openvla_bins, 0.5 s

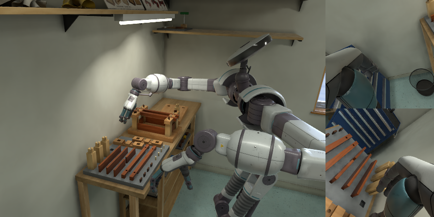R -245 69 1660, -31 85 44, -32 34 -88, 50, tips 21 23 153, 29 92 155, 6 93 154. L 39 312 993, -2 93 37, 100 1 3, 119, tips 22 14 152, 30 -130 154, 6 -130 154. Base. Camera 920, 2 -93 -37

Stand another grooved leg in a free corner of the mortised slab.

79 170 82 128 129 128 107 128 128 128 128 128 128 128 128 128 128 128 128 128 128 128 255 128 128 128 128 128 128 128 128 128 128 128 128
